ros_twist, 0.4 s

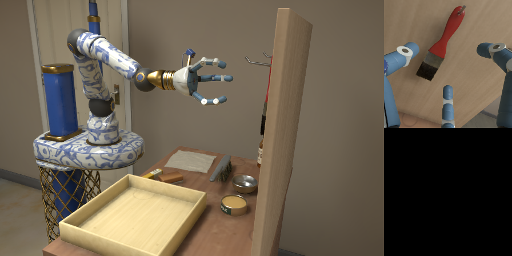R 669 -282 450, 100 -3 7, -3 -100 0, 89, tips 0 -53 147, 45 26 146, -45 26 146. Camera 849 -1121 584, -29 91 -31, 95 32 3

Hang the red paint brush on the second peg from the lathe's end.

finished: true
